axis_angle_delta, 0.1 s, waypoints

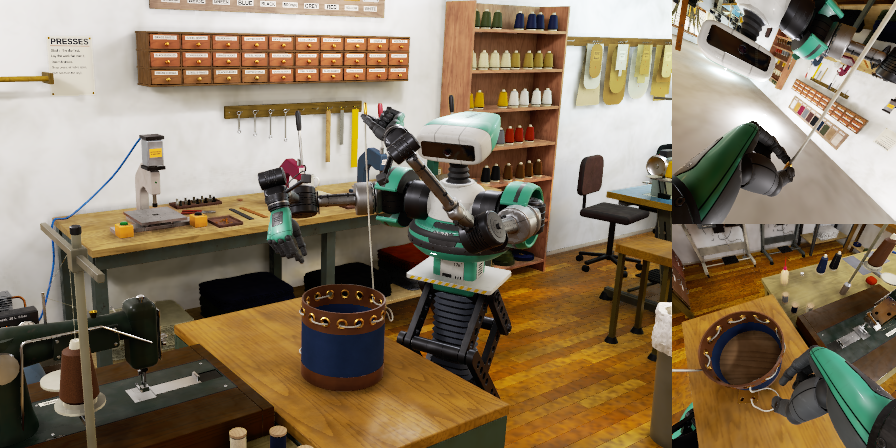R 519 -227 1141, -43 30 -85, 88 32 -34, 8, tips 15 30 125, 15 63 126, 6 43 74, -10 40 66, -21 39 59. L 394 -110 1507, -13 -91 38, 99 -9 12, 0, tips 16 -38 124, 17 -57 125, 7 -45 62, -10 -43 56, -22 -42 51. Base. Camera 2010 835 1708, -81 -52 -25, -54 84 2

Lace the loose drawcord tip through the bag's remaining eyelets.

right position: 0.0 0.0 0.0; gripper: 0.8; thumb: 0.0 -0.1 0.0; index: 0.0 0.0 0.0; middle: 0.0 0.0 0.0; ring: 0.0 0.0 -0.1; little: 0.0 0.0 -0.1
left position: -0.6 -0.8 5.5; rotation: -0.16 -0.13 0.98 4.4; thumb: 0.1 -0.8 -0.3; index: 0.1 0.8 -0.3; middle: 0.0 0.0 0.0; ring: 0.0 0.0 0.0; little: 0.1 0.1 0.0
base: 0.0 0.0 0.0
